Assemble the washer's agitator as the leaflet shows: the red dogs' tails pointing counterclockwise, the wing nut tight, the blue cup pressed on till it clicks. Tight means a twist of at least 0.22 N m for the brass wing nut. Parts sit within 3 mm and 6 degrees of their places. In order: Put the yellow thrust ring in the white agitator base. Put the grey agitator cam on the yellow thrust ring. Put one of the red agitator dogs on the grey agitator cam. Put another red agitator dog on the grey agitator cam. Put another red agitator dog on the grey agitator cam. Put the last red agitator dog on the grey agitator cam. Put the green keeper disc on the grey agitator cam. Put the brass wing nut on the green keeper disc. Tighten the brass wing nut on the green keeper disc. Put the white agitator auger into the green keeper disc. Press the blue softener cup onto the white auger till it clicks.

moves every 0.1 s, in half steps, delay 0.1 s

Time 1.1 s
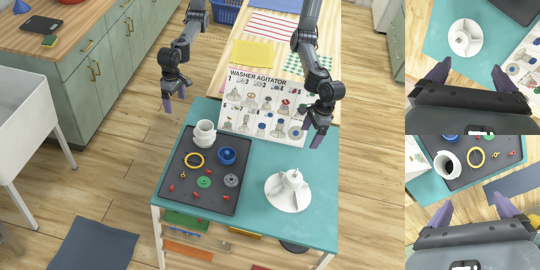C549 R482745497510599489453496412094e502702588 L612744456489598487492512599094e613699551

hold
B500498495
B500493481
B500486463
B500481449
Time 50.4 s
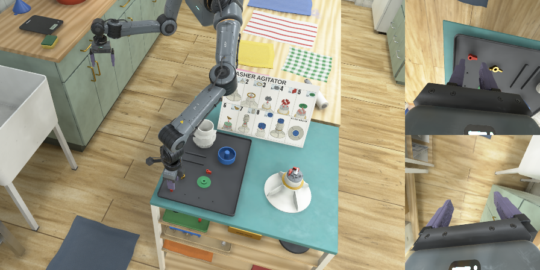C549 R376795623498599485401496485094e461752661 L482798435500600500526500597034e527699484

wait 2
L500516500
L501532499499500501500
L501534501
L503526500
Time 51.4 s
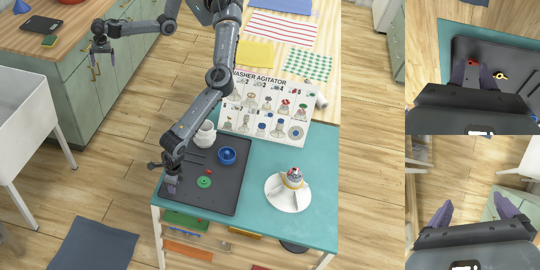C549 R376795623498599485401496485094e461752661 L482807435499600500526501597034e524703486

hold
hold
L500500500500500500484
hold
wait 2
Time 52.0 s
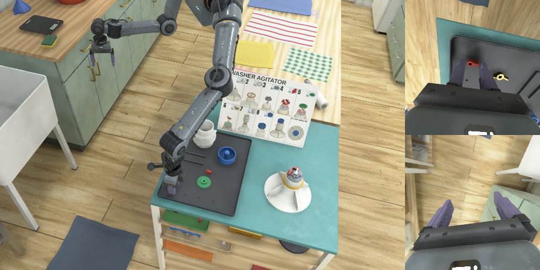C549 R376795623498599485401496485094e461752661 L482807435499600500526501597034e523703486

hold
hold
L500500500500500500492
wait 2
L500478500
L506454500
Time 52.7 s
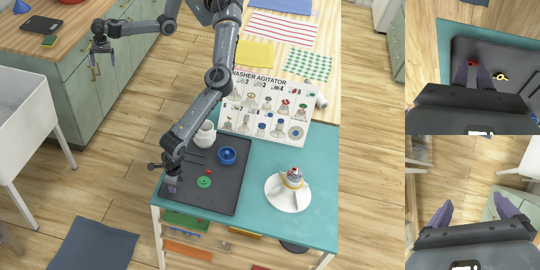C549 R375795623498599485401496485094e461752661 L482806435499600499526501597023e525702485

L534438498500502500500
L567432498500504500500
L595440499501504499500
L606450500501504499500
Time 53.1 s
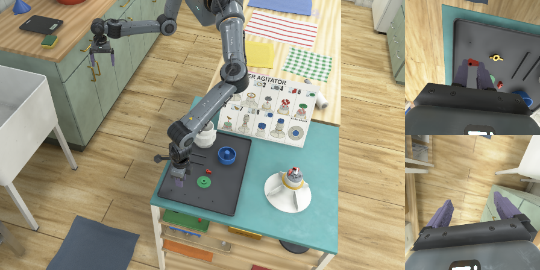C549 R376795623498599485401496485094e461752661 L492793435500600499528501596023e537694483

L610458501501506501500
L613462499501506501500
L616464499500506500500
L613464499500506500500
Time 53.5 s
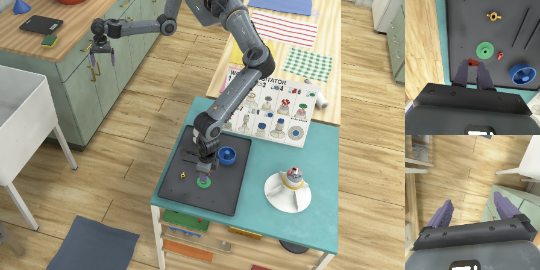C549 R376795623498599485401496485094e461752661 L520783435500600499532501595023e559673485

L615464500501506499500e549428523
L615464500501506499500e546440526
L613464499501506501500
L613466499501506501500
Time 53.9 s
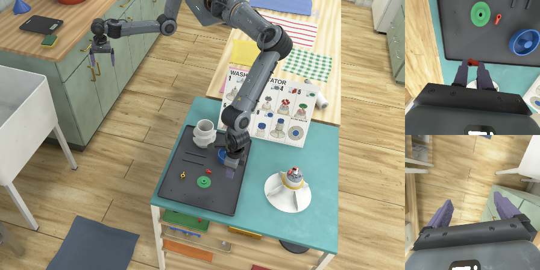C549 R376795623498599485401496485094e461752661 L542776435500600500536500593023e567662489

L615466500500506500500
L615464500500506500500
L616464499500506500500
L615464497499506499500e522478521
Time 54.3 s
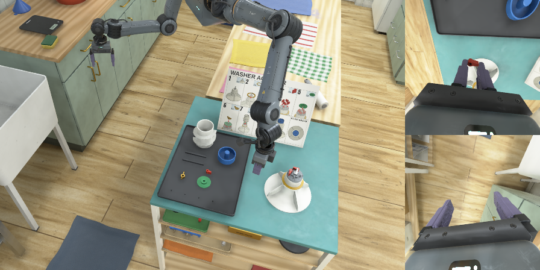C549 R376795623498599485401496485094e461752661 L568768435499600500541500591023e573651494

L613466499e512478516
L615470500500504500500e494476505
L618472498500506500500e489488497
L613484499e496510493
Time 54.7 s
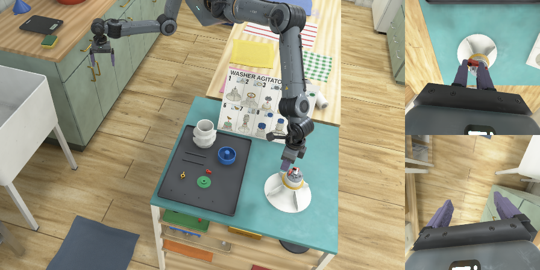C549 R375795623498599485401496485094e461752661 L594761435500600500544500590023e575645498

L588518501500502500500
L558546501500502500500
L527552500
L507538499499502499500
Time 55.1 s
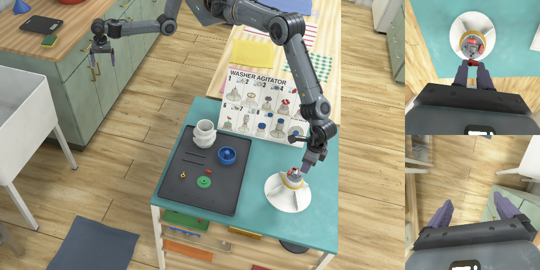C549 R376795623498599485401496485094e461752661 L611766435499600500546500589023e576652496

L499520499
L499508499
hold
hold
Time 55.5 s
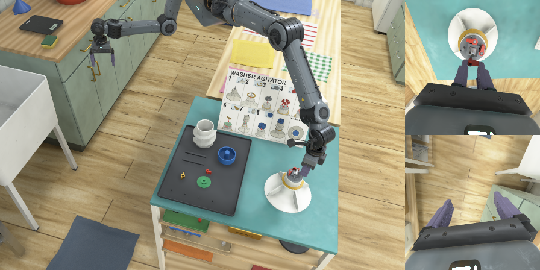C549 R376795623498599485401496485094e461752661 L611770435500600500547500588023e576656495

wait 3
L500502500
L501506501
L501510501500498503500
L500510500
L500510500500500500500
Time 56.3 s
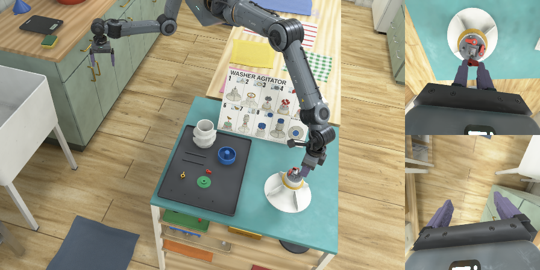C549 R375795623498599485401496485094e461752661 L611771435499600500546501589023e576658495

L499510499
L500512500
L500512500
L500510500
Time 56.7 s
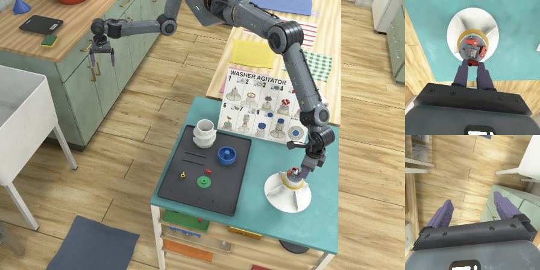C549 R376795623498599485401496485094e461752661 L611774435499600500546501589023e576660494

L500510500
hold
L500502500
hold
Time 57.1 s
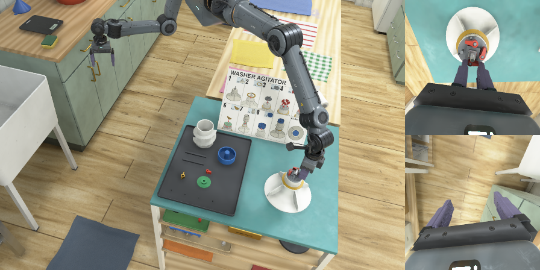C549 R376795623498599485401496485094e461752661 L611775435499600500546501589023e576661494

hold
L500502500500500500510
L500500500500500500505
L500500500
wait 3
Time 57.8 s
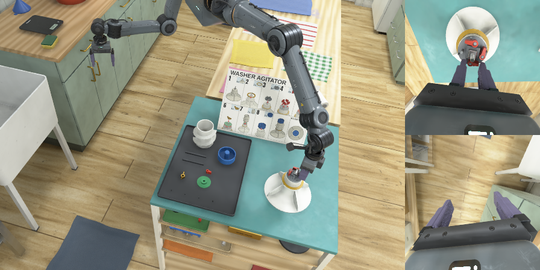C549 R376795623498599485401496485094e461752661 L611775435499600500546501589033e576661494

hold
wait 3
L500484500
L497464500500498500500
L484448504500490500500
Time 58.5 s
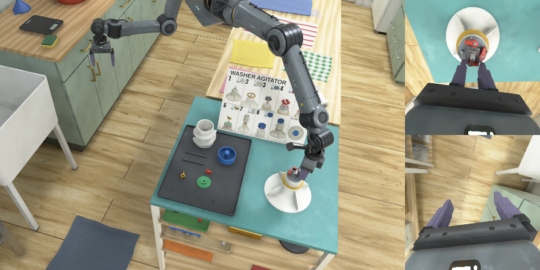C549 R375795623498599485401496485094e461752661 L611773435499600500546501589028e576658494

L460448510500482500506
L426470517500470500500
L399496523501458501500e497456514
L387514525501452501500e502476511
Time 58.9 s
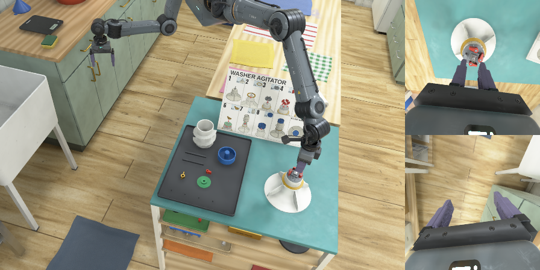C549 R376796623498599485401496485094e461752661 L599765438499600499529501596028e575645498

L389522524500448500500e503490506
L391526524500446500500e503504500
L391526524501444499500e504516496
L391526524501442501500e500520492
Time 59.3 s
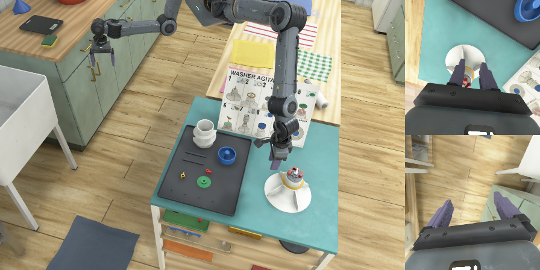C549 R376795623498599485401496485094e461752661 L578769442499600499494501600034e576644498

L391528524500442500500e498526489
L393528526500442500500
L390528525501442501500
L391528524501444501500
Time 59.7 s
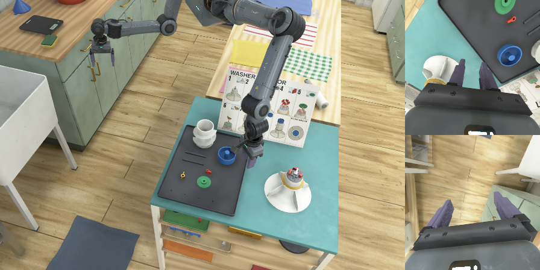C549 R376796623498599485401496485094e461752661 L554775448500600499452501588034e575650496

L393532523500446500500
L396538523500450500500
L401548523500454500500
L426562517500462500500
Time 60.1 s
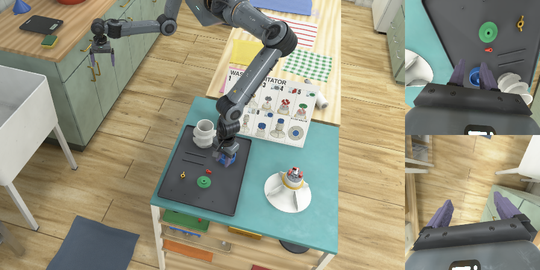C549 R376795623498599486401496485094e461752661 L530782453500600500421500561034e570661490

L453572511500474500500
L480560505500488500500
L496540501500496500500
L501520499
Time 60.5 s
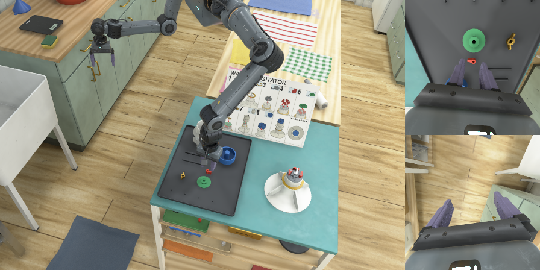C549 R375795623498599486401496485094e461752661 L518797456500600500410500544034e561674485

L500508500
hold
hold
hold
